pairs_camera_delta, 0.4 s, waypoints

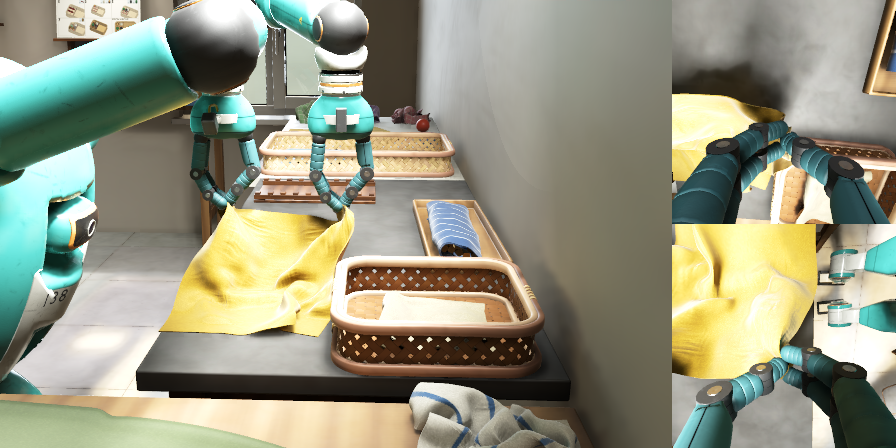R -157 -38 1098, 1 96 27, -100 -1 5, 0, tips 0 -5 143, 12 5 145, -12 5 145. L 7 -36 1088, 0 96 27, 100 -1 1, 0, tips 0 5 146, 12 -5 147, -12 -6 148. Base. Camera 391, 0 -96 -27

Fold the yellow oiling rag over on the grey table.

R: position x=+10 y=-69 z=+22 rotation rx=+0.0 ry=+0.0 rz=-0.1 thumb thumb_x=+0 thumb_y=+11 thumb_z=-6 index index_x=+0 index_y=-9 index_z=-4 middle middle_x=+0 middle_y=-9 middle_z=-4 | L: position x=+20 y=-69 z=+22 rotation rx=+0.1 ry=+0.2 rz=+0.0 thumb thumb_x=+0 thumb_y=-20 thumb_z=-11 index index_x=+0 index_y=+14 index_z=-7 middle middle_x=+0 middle_y=+16 middle_z=-8 | base forward=+0 left=+1 turn_left=+0.0
